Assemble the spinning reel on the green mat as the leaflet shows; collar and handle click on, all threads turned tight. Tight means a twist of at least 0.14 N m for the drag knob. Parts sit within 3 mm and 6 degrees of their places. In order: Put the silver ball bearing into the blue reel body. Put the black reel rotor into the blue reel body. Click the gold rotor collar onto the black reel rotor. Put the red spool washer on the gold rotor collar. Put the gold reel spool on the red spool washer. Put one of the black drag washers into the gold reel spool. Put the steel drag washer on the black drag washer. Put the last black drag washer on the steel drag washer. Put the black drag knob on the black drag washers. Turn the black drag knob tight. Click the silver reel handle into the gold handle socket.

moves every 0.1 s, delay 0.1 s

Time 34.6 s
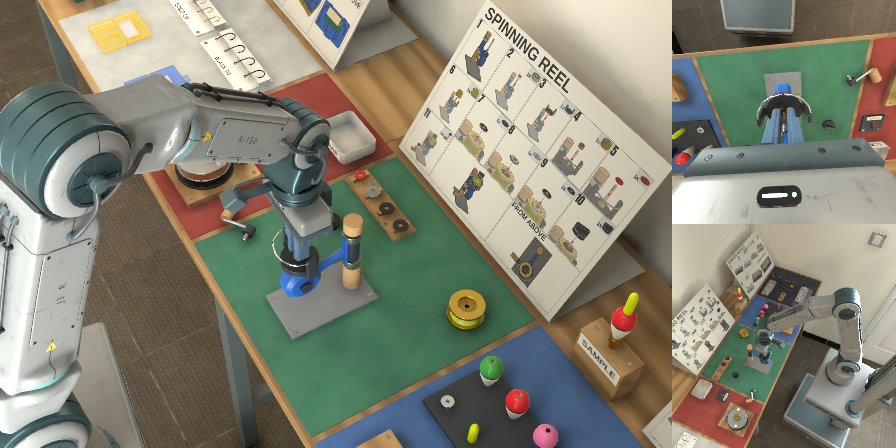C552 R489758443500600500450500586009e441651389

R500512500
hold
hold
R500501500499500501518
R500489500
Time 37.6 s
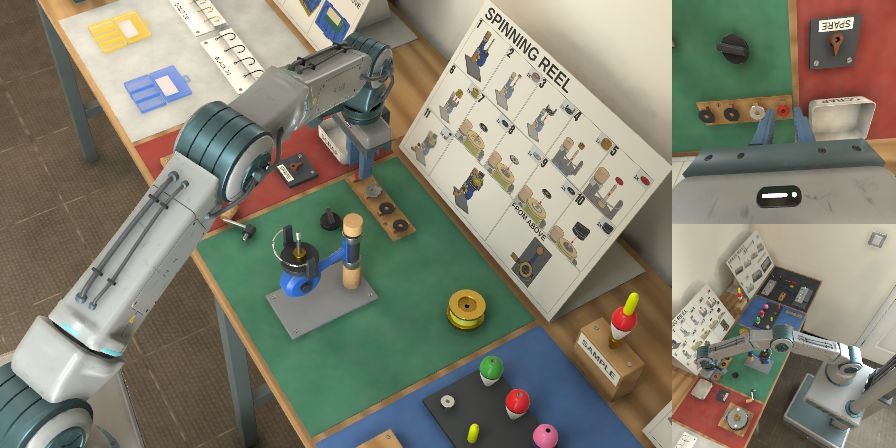C552 R512786508500600500450500586027e468701437

hold
R501502500
R502504500
R502506500
R501505500
R500505500
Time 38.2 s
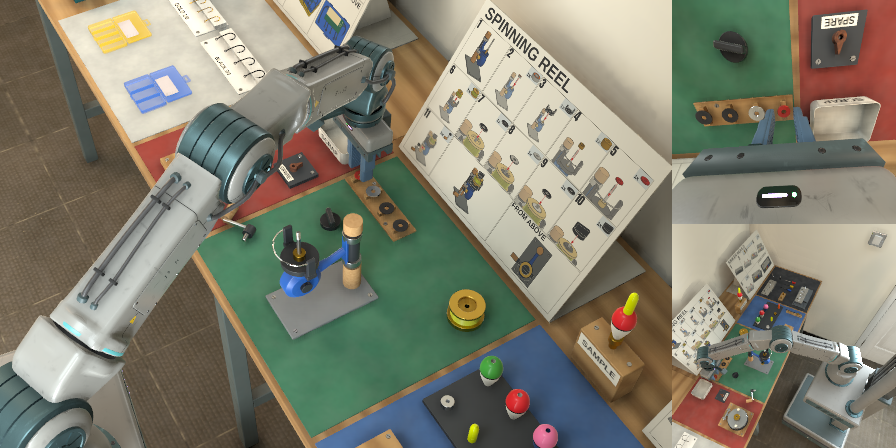C552 R513788508500600500450500586027e469702437

R500505500
R500505499
R500505499
R500505500
R500506500
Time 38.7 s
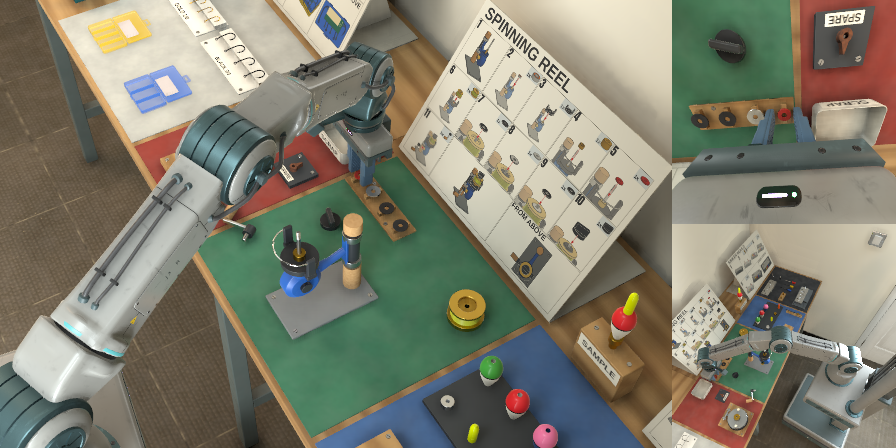C552 R513791508500600500450500586027e469703437

R500505500
R500505499
R500505500
R500500500
hold
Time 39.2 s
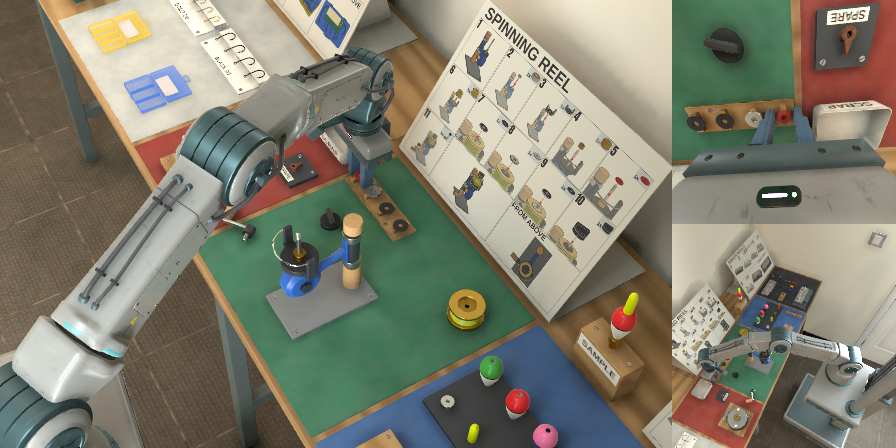C552 R513792508500600500450500586027e469704438

hold
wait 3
R499498500
R499497499500500500474
R499497499
hold
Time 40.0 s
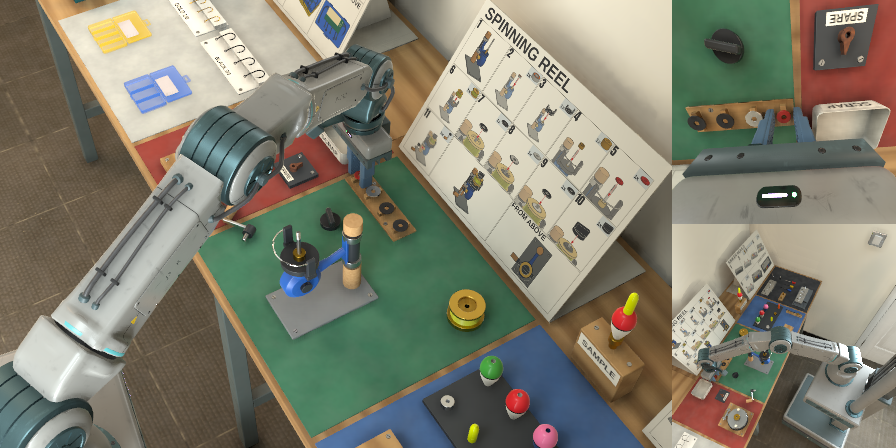C552 R513791508500600500450500586019e469703437

hold
hold
hold
R500491500
R499480498
R496468489
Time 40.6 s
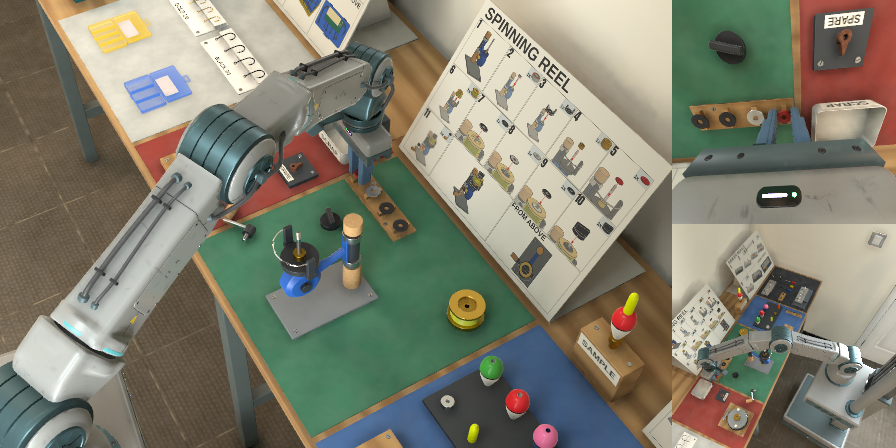C552 R513789508500600500450500586019e469703437

R492463479
R489461470
R487464465
R487466462
R486468461
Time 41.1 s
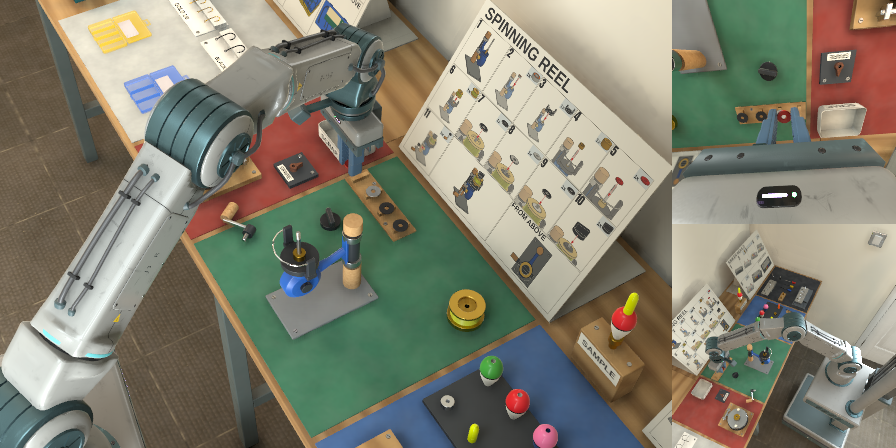C552 R508771494500600501450500586019e464683426

R485469459
R485470459
R485471458
R484473458
R484474457
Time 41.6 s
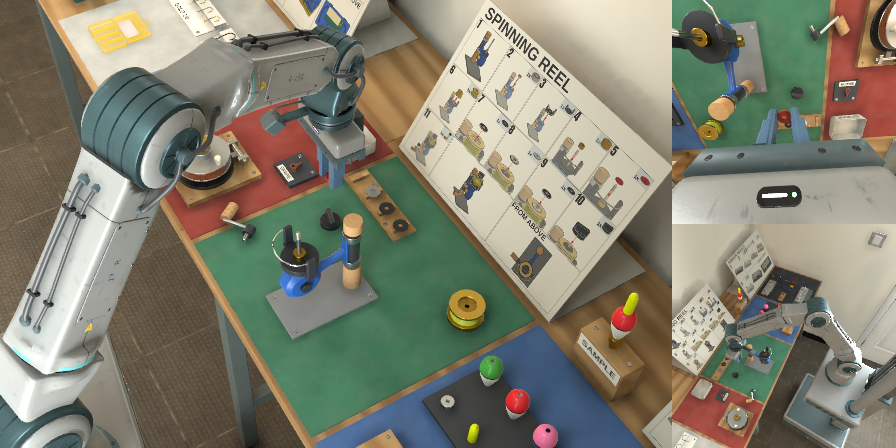C552 R499754471500600500450500587019e452660405

R484475456
R485477456
R485481457
R486489462
R489498468
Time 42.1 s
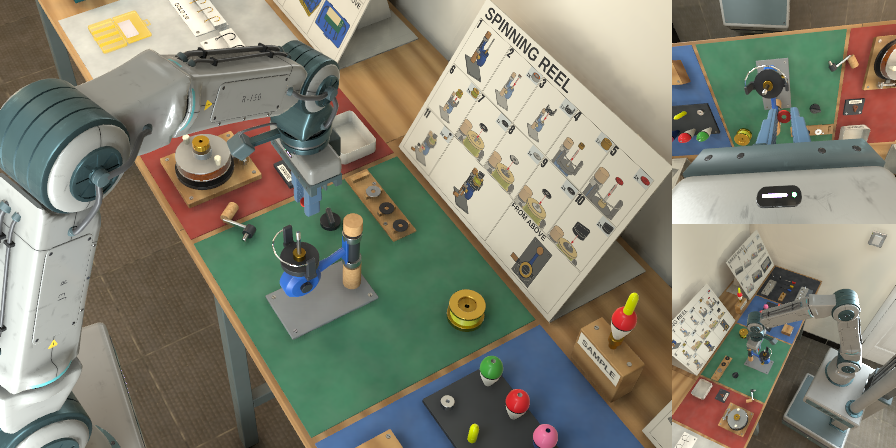C552 R491743449500600500450500586019e438650388

R493506480
R497510491
R499507498
R500503500
hold
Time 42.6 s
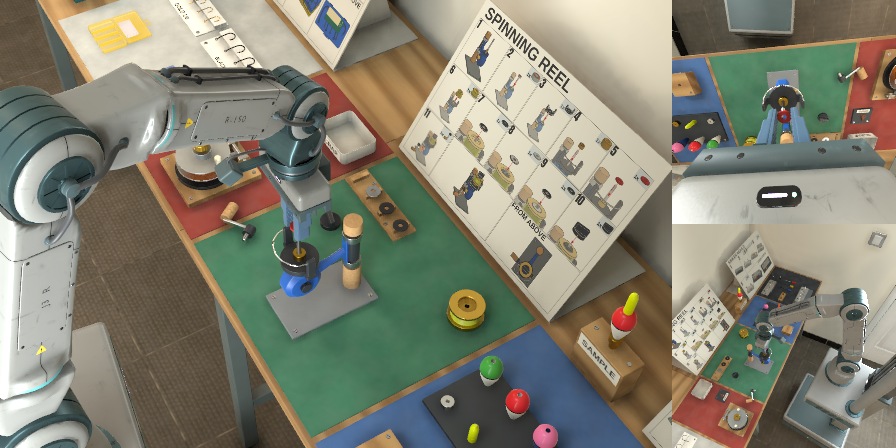C552 R489746443500600500450500586019e436649385

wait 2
R500502499
R501504499
R501505499
R500506500
R500506500
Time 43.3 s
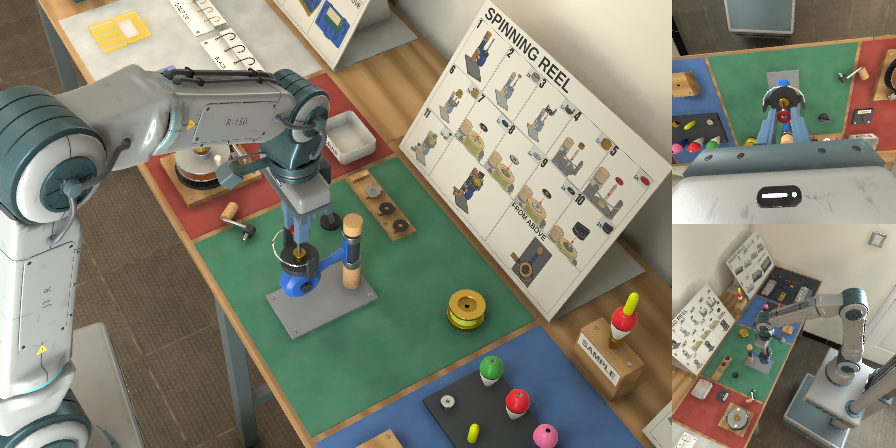C552 R489748443500600500450500586019e436649386

R500505500
R500505500
R500505500
R500505500
R500505500
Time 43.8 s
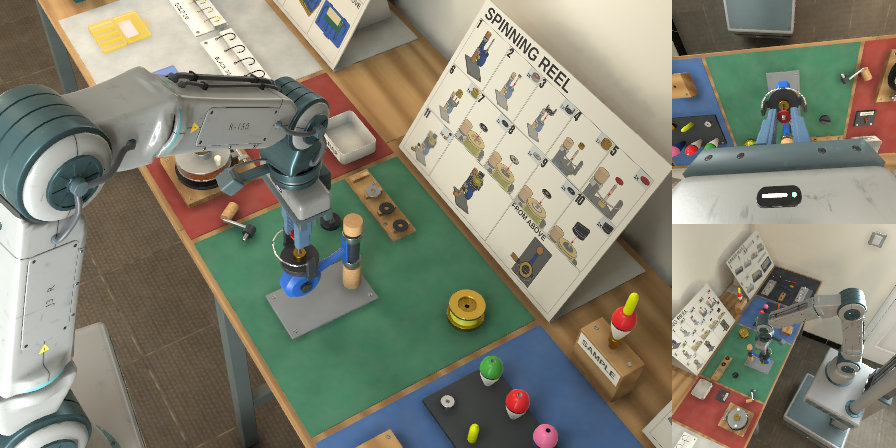C552 R489751443500600500450500586019e437649387

R500506500
R500506500
R500505500
R500505500
R500505500
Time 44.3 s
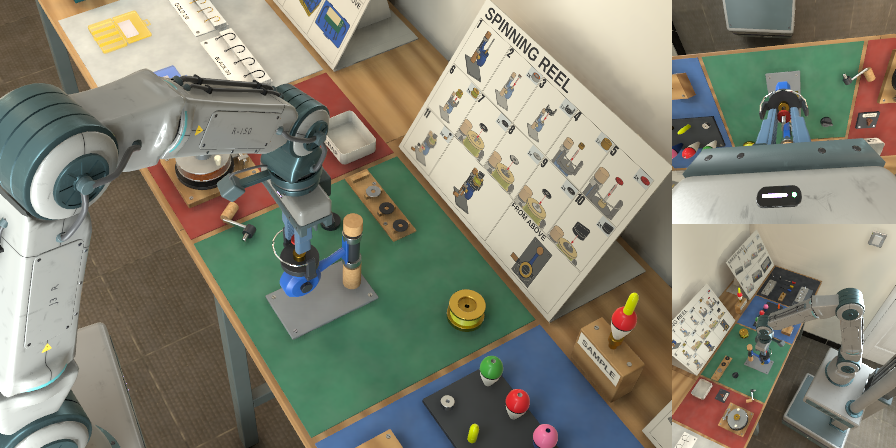C552 R489754443500600500450500586019e439650388

R500506500
R500506500
R500505500
R500505500
R500505499
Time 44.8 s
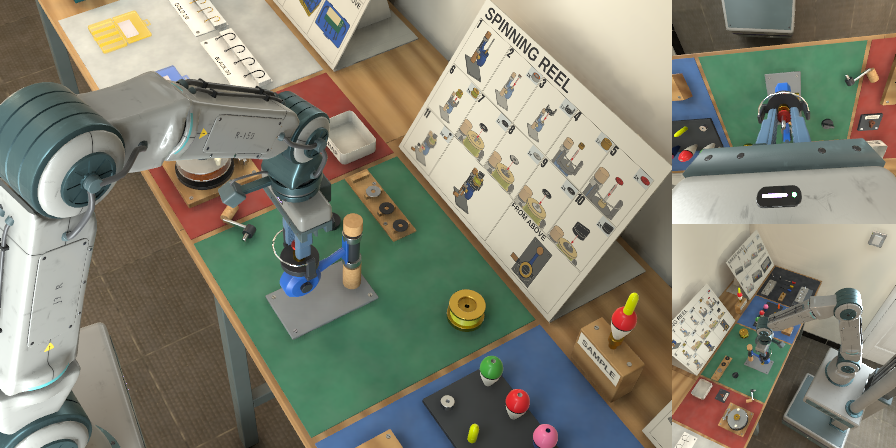C552 R489756443500600500450500586019e440650389

R500506500
R500505500
R500505500
R500505499
hold
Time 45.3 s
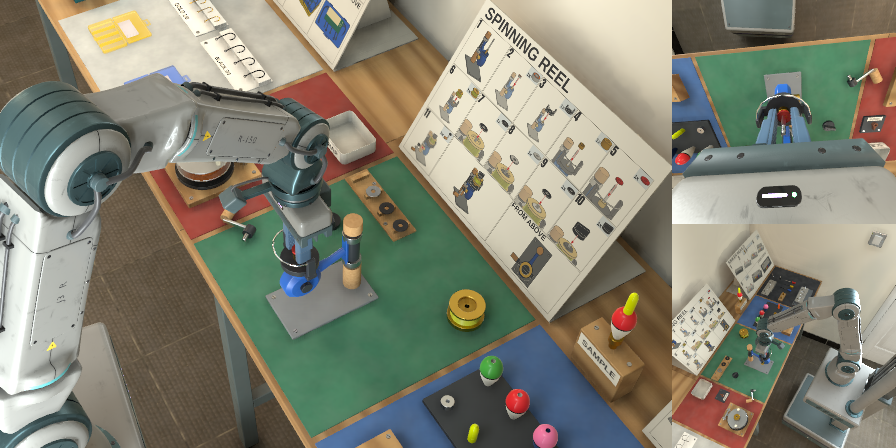C552 R489759443500600500450500586019e441651389

R500501500
hold
hold
R500500500500500500510
R500500500500500500508
hold
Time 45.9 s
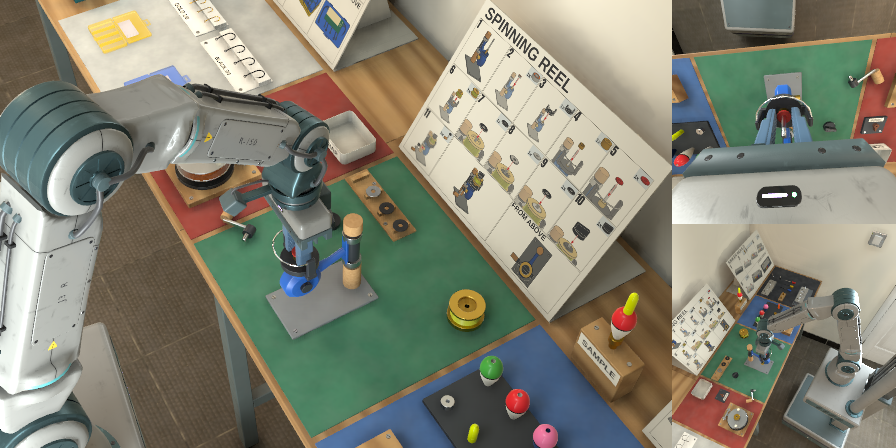C552 R489760443500600500450500586027e441651390

hold
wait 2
R500490500
R500480500
R500470500
R501467500500500500540
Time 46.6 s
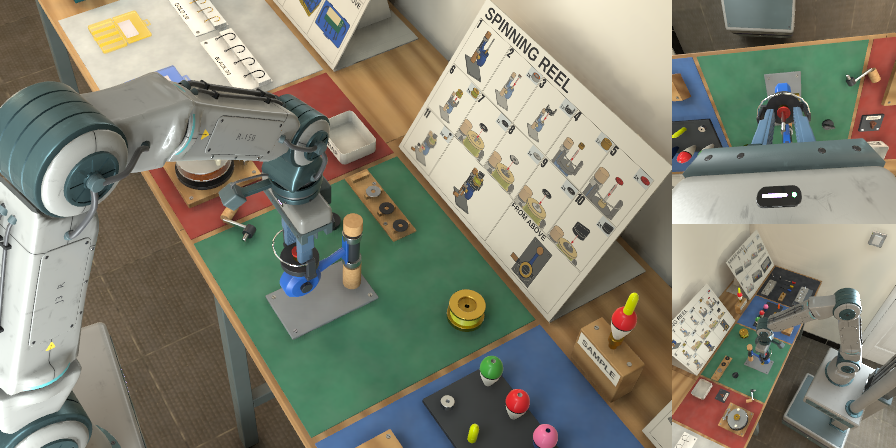C552 R489755443500600500450500586027e438649387

R508472499500500500540
R517481498500500500540
R532493498500500500516
R545501498
R551507497
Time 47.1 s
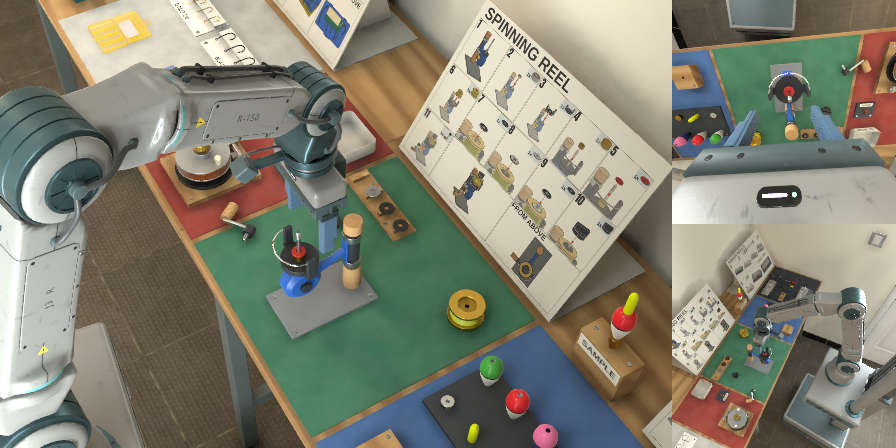C552 R499744442500600500450500586076e442651388

R552510497
R551513497
R551516497
R550519497
R548523497
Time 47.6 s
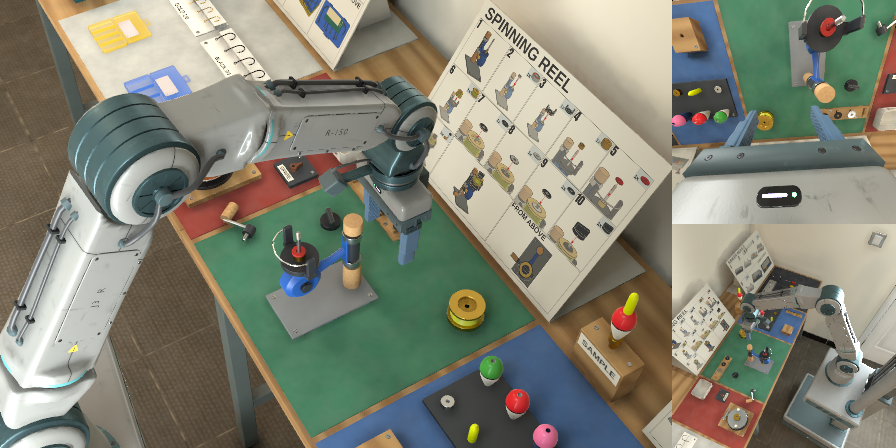C552 R523750441500600500450500586076e457658393

R544528497
R541533498
R534538498
R527542499
R518540499
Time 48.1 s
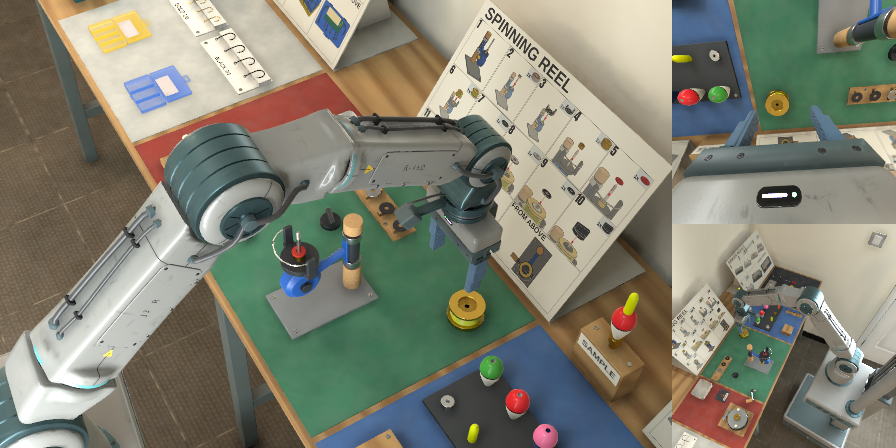C552 R547767440500600500450500586076e479676399

R510534499
R504524500
R501516500
R500508500
R500503500
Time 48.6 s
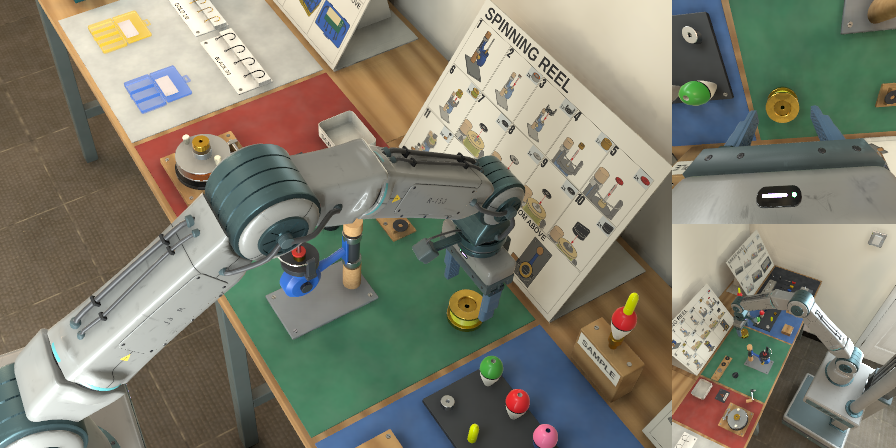C552 R551781439500600500450500586076e483682401

hold
hold
R500506499
R501512498
R501515498
